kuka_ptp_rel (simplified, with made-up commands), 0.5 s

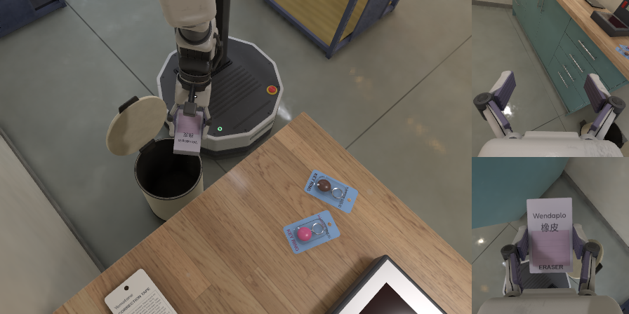R joints 104 31 128 -158 -53 -8, 368 -436 847, 24 -37 -90, -68 -72 12, 59. L joints 125 45 117 112 -49 7, 580 316 1059, 78 -53 -32, -46 -84 28, 96. Torso joints 777. Camera 710 -659 1593, -27 32 -91, 67 74 6

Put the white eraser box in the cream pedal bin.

R: PTP_REL {A1 -21.22, A2 -9.10, A3 -15.32, A4 -1.60, A5 1.34, A6 19.24}
R: GRIP(56.0)
